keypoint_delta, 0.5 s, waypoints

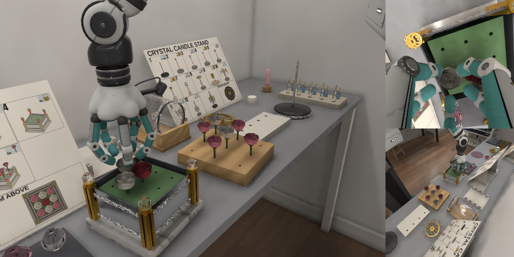R -147 287 520, 0 100 0, -26 0 -96, 43, tips 0 -30 146, 28 -9 146, 17 24 146, -17 24 145, -28 -9 146. Base. Camera 431, -1 41 91, 100 3 0

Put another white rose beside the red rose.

R560469554492500512507500489t500495501i505499501m503503501r497504501l496499501 B500500500
